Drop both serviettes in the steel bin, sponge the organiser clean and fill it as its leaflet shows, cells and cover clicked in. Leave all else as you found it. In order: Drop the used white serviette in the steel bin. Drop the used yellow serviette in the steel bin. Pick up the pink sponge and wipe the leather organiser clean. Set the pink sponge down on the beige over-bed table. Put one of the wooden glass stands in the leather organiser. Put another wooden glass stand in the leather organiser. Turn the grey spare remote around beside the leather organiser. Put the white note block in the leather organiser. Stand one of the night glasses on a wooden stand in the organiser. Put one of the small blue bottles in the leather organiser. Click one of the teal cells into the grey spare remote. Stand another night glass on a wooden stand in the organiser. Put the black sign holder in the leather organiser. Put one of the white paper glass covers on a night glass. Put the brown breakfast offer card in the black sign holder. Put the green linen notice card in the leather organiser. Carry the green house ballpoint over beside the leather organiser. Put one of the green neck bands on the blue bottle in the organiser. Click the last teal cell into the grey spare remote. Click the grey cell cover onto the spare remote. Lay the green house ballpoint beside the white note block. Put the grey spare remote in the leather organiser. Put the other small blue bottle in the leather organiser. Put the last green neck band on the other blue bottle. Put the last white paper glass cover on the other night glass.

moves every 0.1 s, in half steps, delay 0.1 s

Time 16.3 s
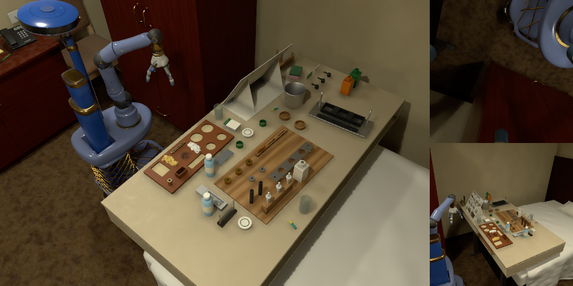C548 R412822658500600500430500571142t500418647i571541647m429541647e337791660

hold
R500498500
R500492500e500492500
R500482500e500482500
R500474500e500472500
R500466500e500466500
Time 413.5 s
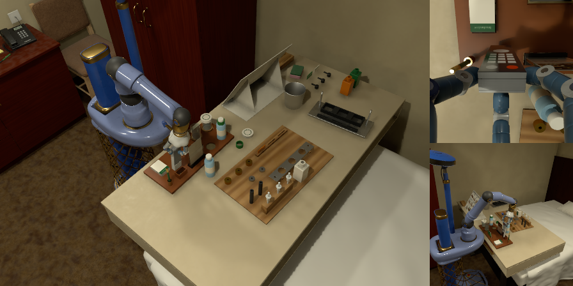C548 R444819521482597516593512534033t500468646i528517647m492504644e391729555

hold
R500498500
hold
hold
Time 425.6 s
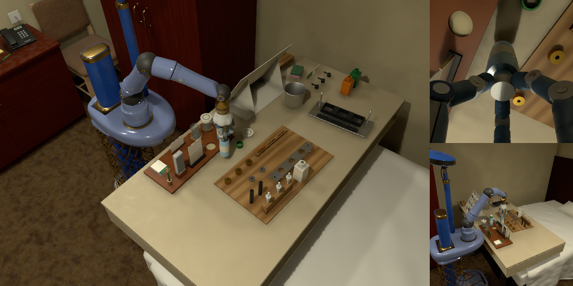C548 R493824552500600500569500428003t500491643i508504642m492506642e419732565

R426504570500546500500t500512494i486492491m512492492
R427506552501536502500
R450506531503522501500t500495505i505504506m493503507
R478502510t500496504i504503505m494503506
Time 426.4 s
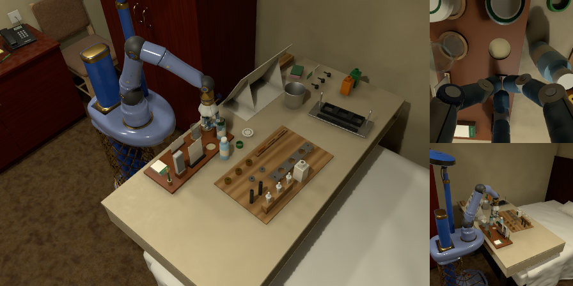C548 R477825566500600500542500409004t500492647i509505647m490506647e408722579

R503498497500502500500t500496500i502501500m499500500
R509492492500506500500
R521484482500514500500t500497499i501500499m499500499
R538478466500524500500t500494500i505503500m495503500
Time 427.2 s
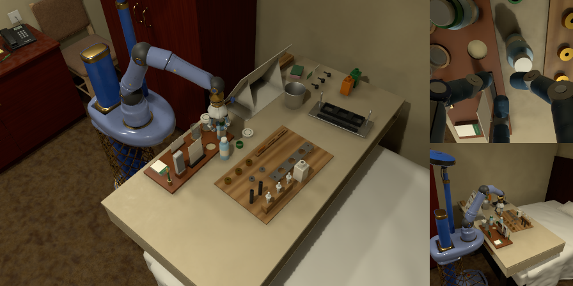C548 R489819555500600501516501401029t500477647i519511646m481511647e415726574

R525494478500516500500m495503500
R512498488
R503498497
hold
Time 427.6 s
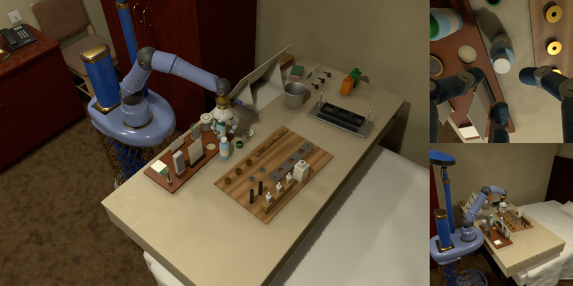C548 R494818551499600501506501400044t500470647i526515646m474515647e420730571

hold
R500512500
R500526500
R500544500499500498500
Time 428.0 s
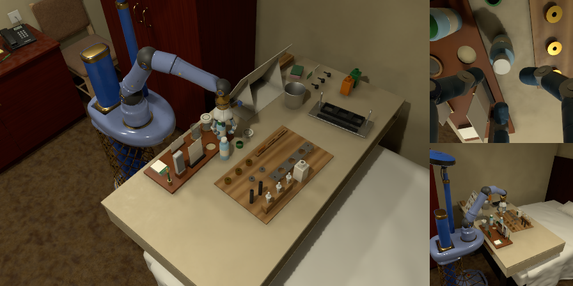C548 R494819551500600500506500400045t500470647i526515646m474515647e420730571

R499556498
R499558498
R500552500
R500536500
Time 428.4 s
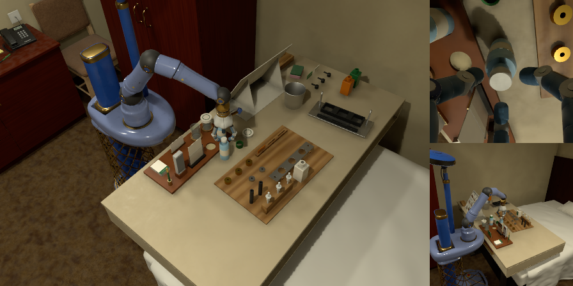C548 R494831551500600500506500400045t500470647i526515646m474515647e423732569

R498520501
hold
hold
hold
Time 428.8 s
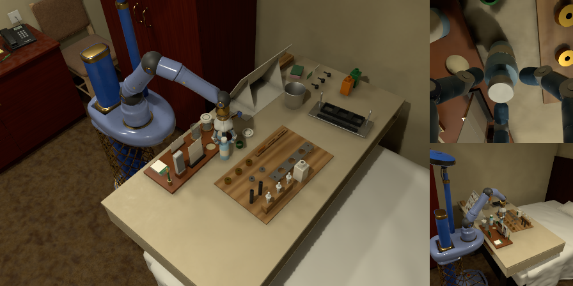C548 R494835551500600500506500400045t500470647i526515646m474515647e424733569

Rt500505500i496498500m504498500
R500500500
Rt500505500i496498500m504498500
Rt500505500i496497500m504497500
Rt500505500i496497500m504497500
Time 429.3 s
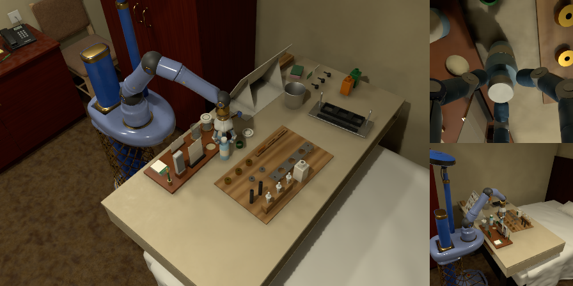C548 R494835551500600500506500400035t500475647i523513646m477513647e424733569

Rt500505500i496497500m504498500
Rt500505500i496498500m505498500
Rt500501500i496498500m505498500
Rt500499500i496498500m500500499
Rt500509496i491495495m510494495
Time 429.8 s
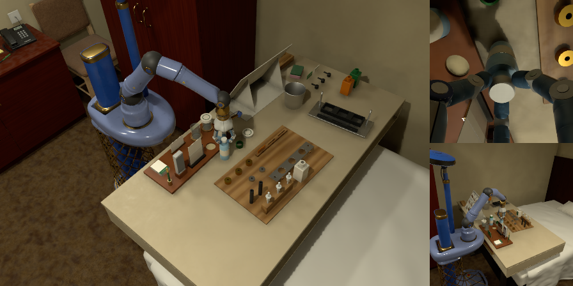C548 R494835551500600500506500400026t500479647i518510647m481511648e424733569

Rt500518491i482490489m520489488
Rt500518491i482490488m521488488
Rt500516493i483490490m519488489
Rt500515493
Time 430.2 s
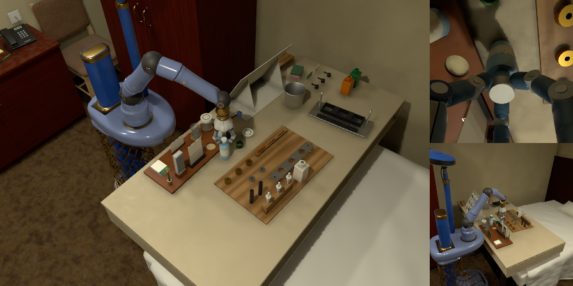C548 R494835551500600500506500400023t500482646i517510646m482511646e424733569

hold
hold
R500492500
R500486500500502500500
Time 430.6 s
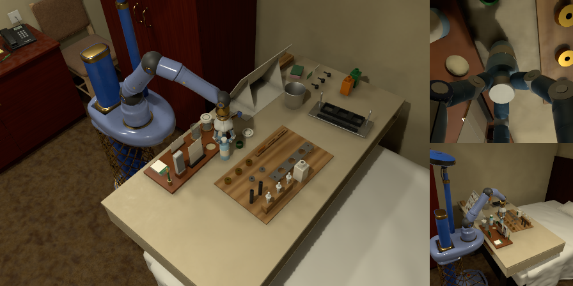C548 R494835551500600500506500400023t500482646i517510646m482510646e424733569

R497476503500508500500
R491470508500516500500
R482466514500530500500t500516492i482489489m521488488
R476466519500544500500t500518491i479488487m523486486
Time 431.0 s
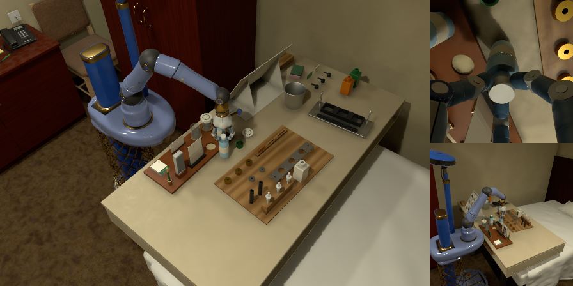C548 R493830552501600500497500400023t500482646i517510646m482510646e422732570

R470474526501556502500t500520490i477486485m525485484
R467484530501566502500t500521489i476486484m526484483e473478527
R465492530500568500500
R465496530500568500500
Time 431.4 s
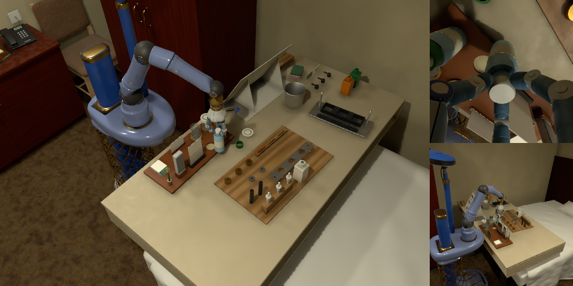C548 R486825558501600500455500411022t500482646i517509646m483510646e417726577

R465498530501568502500
R465500530501568502500
R468500527500560500500
R473500523500552500500
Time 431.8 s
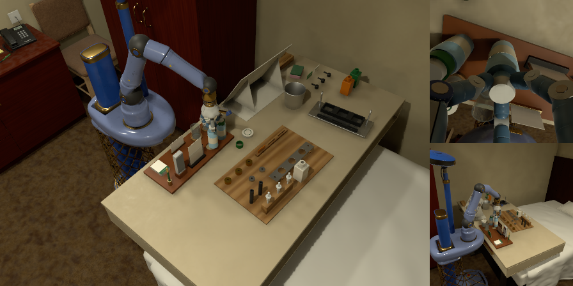C548 R479825564501600500418501443022t500482646i517509646m483510646e411722583

R480500515501538502500
R487500510501524502500
hold
R498498501500502500500
